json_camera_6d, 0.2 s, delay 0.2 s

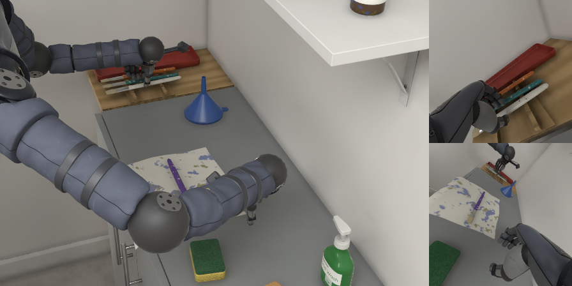R 76 148 1426, -1 79 61, -9 -61 79, 46, tips 15 17 124, 21 78 125, 4 77 125, -12 78 122, -28 80 109. L -214 -194 1958, -8 69 72, 38 69 -62, 23, tips 15 -28 125, 21 -66 125, 4 -66 126, -12 -66 122, -28 -68 109. Base. Camera 1067, 1 -80 -60
{"right": {"position": [0.076, 0.148, 1.426], "rotation": [-0.996, 0.048, -0.077, -0.090, -0.613, 0.785], "gripper": 0.046, "thumb": [0.015, 0.017, 0.124], "index": [0.021, 0.078, 0.125], "middle": [0.004, 0.077, 0.125], "ring": [-0.012, 0.078, 0.122], "little": [-0.028, 0.080, 0.109]}, "left": {"position": [-0.214, -0.194, 1.958], "rotation": [0.919, -0.226, 0.322, 0.385, 0.688, -0.615], "gripper": 0.023, "thumb": [0.015, -0.028, 0.125], "index": [0.021, -0.066, 0.125], "middle": [0.004, -0.066, 0.126], "ring": [-0.012, -0.066, 0.122], "little": [-0.028, -0.068, 0.109]}, "base": [0.000, 0.000, 0.000]}

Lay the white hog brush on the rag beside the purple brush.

{"right": {"position": [0.076, 0.148, 1.425], "rotation": [-0.996, 0.048, -0.077, -0.090, -0.613, 0.785], "gripper": 0.046, "thumb": [0.015, 0.016, 0.124], "index": [0.021, 0.077, 0.126], "middle": [0.004, 0.077, 0.125], "ring": [-0.012, 0.078, 0.122], "little": [-0.028, 0.080, 0.109]}, "left": {"position": [-0.215, -0.179, 1.968], "rotation": [0.919, -0.227, 0.321, 0.385, 0.688, -0.615], "gripper": 0.023, "thumb": [0.015, -0.027, 0.125], "index": [0.021, -0.065, 0.125], "middle": [0.004, -0.066, 0.126], "ring": [-0.012, -0.066, 0.122], "little": [-0.027, -0.068, 0.109]}, "base": [0.000, 0.000, 0.000]}
